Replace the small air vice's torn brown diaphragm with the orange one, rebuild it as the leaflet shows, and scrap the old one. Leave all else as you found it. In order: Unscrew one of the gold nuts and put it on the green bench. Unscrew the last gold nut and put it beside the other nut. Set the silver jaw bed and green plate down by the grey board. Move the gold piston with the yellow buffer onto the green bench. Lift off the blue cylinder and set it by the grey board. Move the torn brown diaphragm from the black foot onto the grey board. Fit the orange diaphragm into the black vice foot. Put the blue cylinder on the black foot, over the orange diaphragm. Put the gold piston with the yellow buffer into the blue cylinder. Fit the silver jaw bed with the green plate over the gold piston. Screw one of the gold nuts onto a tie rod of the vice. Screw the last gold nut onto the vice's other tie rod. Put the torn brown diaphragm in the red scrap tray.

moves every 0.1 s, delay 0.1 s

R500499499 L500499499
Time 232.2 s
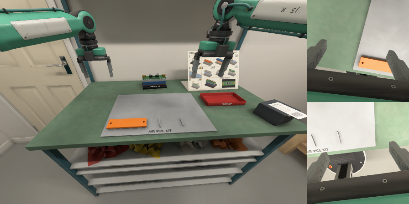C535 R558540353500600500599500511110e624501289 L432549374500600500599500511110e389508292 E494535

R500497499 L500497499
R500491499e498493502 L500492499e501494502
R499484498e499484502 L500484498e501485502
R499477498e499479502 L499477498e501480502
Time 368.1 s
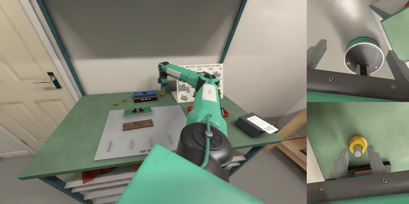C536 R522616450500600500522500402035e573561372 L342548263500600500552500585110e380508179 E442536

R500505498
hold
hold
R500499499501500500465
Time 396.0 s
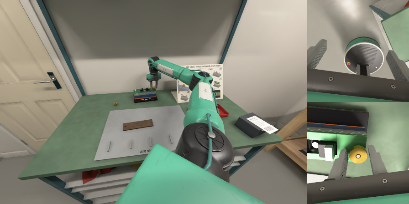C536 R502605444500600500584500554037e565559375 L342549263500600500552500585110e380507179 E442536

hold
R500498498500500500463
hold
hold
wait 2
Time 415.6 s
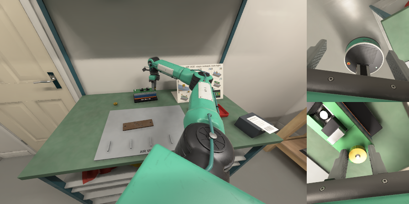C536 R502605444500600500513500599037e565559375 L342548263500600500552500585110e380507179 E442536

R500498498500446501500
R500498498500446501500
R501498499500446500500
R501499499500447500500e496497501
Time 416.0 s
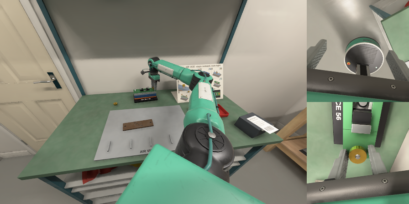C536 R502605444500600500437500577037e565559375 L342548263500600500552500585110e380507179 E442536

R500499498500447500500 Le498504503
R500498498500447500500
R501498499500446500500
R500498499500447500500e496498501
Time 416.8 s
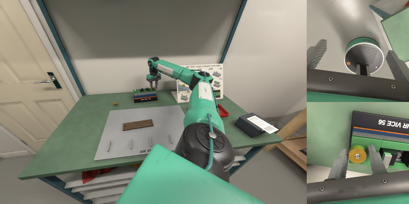C536 R502605444500600500426500433037e565559375 L342548263500600500552500585110e380508179 E442536

R500499499500446500500
R500498498500446500500e497497500
R500498498499446500500
R500498499499447501500
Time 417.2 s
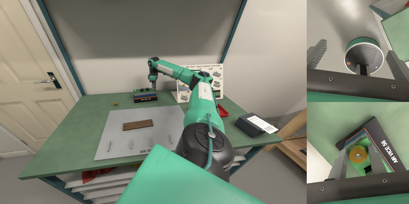C536 R502605444500600500498500400037e565559375 L342549263500600500552500585110e380508179 E442536

R500499499500447501500
R501499499500447500500
R501499498500446500500
R500498498500446500500
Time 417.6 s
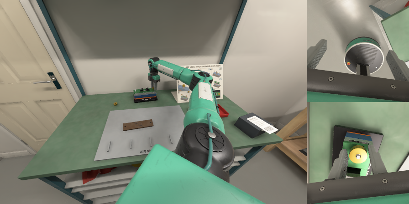C536 R502606444500600500571500429037e565560375 L342549263500600500552500585110e380508179 E442536

R500498498500447500500
R500498499500447500500
R501499499500446500500e497497501 Le500501503
R501499499499450500500
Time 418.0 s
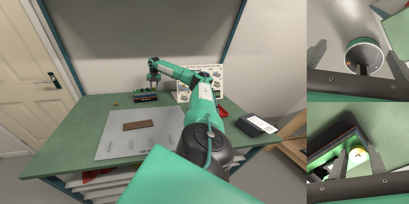C536 R502606444500600500600500503037e566559375 L342549263500600500552500585110e380508179 E442536

R500498498500469500500
R500498498500489500500
hold
R500498499500501500463
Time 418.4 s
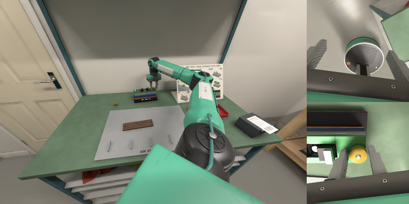C536 R502605444500600500592500540037e565559375 L342549263500600500552500585110e380508179 E442536

hold
hold
hold
R500499499500503500500
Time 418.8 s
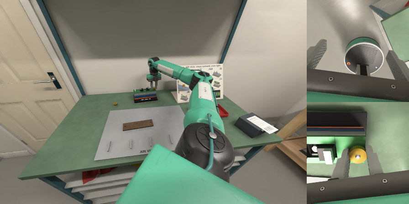C536 R502605444500600500592500539029e565559375 L342549263500600500552500585110e380508179 E442536

R500499499501522500500
R500499499501543500500
R500499498500552500500
R500499498500553500500
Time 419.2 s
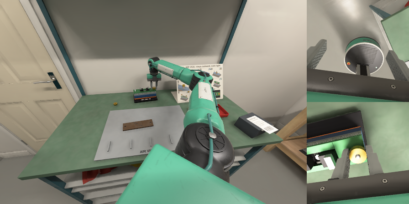C536 R502605444500600500600500497029e565559375 L342549263500600500552500585110e380508179 E442536

R500499498501553499500
R500499498501553499500
R500499499500554500500e497497501 Le500501504
R500499499500554500500
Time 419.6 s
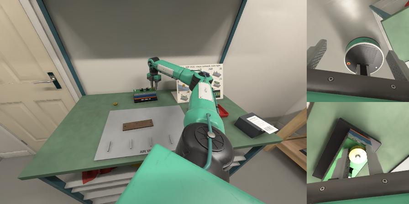C536 R502605444500600500567500426029e565559375 L342549263500600500552500585110e380508179 E442536

R500499499500553500500
R500499499500553500500
R500499499501554500500
R500499499501554500500
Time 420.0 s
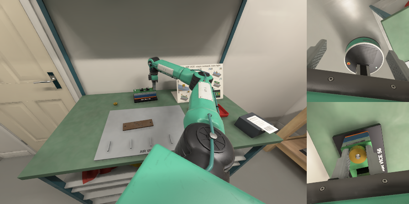C536 R502605444500600500493500400029e565559375 L342548263500600500552500585110e380507179 E442536

R500499499501554499500
R500499499501554499500
R500499499501553500500
R500499499501553500500e497497500
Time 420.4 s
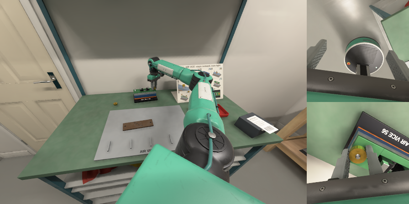C536 R502605444500600499422500437029e565559375 L342548263500600500552500585110e380507179 E442536

R500499499501554500500
R500499499501554499500
R500499499501553499500
R500499499501553499500
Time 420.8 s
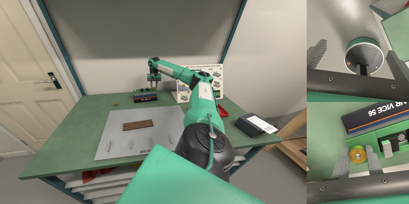C536 R502606444500600500401500513029e565559375 L342549263500600500552500585110e380508179 E442536

R500499499501554499500
R500499499500554499500
R500499499500554500500
R500499499500553500500e496498501
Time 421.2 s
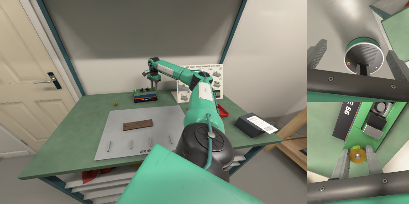C536 R502606444500600500441500581029e565560375 L342549263500600500552500585110e380508179 E442536

R501499499500554500500
R500499499501554500500
R500499499501554499500
R501499499500552500500
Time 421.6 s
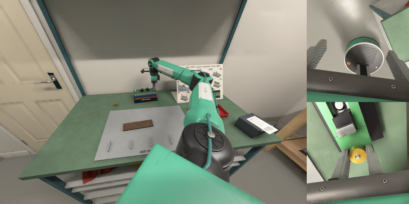C536 R502606444500600500506500600029e565560375 L342549263500600500552500585110e380508179 E442536

R501499499500533500500
hold
hold
R500499499501501500500
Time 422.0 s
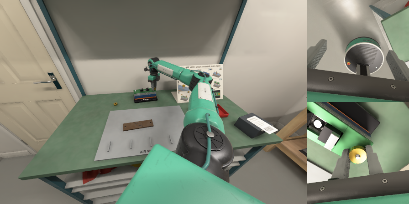C536 R502606444500600500552500585028e565560375 L342549263500600500552500585110e380508179 E442536

hold
hold
R500499499500501500512
hold
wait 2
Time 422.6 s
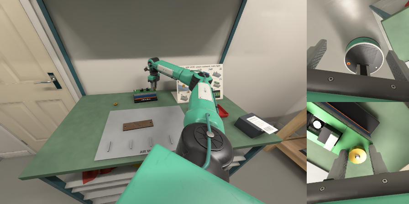C536 R502606444500600500553500585040e565560375 L342549263500600500552500585110e380508179 E442536

R500497498501498500500
R500487498500491500500
R499475498500483500500
R490470495500474500500e490491503 Le500501503
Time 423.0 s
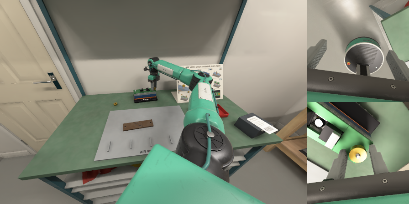C536 R502603444500600500545500589040e565559375 L342549263500600500552500585110e380508179 E442536

R479472490500468500500
R465482486500467500500
R455494482500468500500
R451499480500469500500
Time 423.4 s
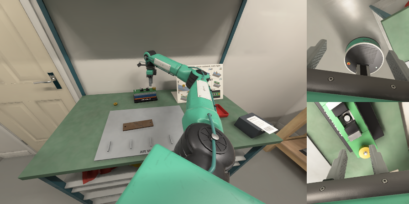C536 R491594440500600500500500600040e557556378 L342549263500600500552500585110e380508179 E442536

R452499480500469500500
R452499480500469500500
R451499480500470501500e464494506
R452498480500470501500
